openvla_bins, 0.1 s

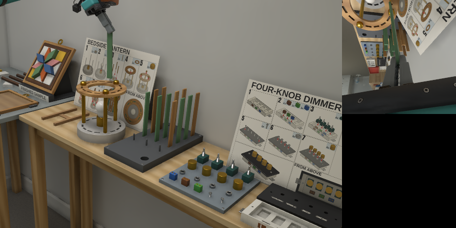R -218 -304 1385, 51 85 16, 27 -33 90, 5. Camera 619, 7 -93 -36

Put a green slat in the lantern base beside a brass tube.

128 132 130 128 128 128 0
